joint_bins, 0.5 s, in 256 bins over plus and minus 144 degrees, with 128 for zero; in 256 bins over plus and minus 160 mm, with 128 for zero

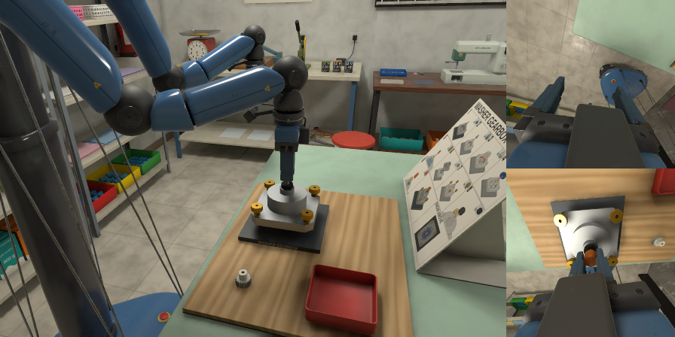R joints -22 26 78 0 -104 25, 550 -23 996, 0 0 -100, -5 -100 0, 23. L joints 37 13 102 0 -115 -37, 416 470 1020, 0 0 -100, 0 -100 0, 94. Torso joints 825. Base. Camera 577 -752 1367, -13 89 -44, 99 13 -3

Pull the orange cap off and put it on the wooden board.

130 125 135 128 124 126 0 128 128 128 128 128 128 255 128 128 128 128
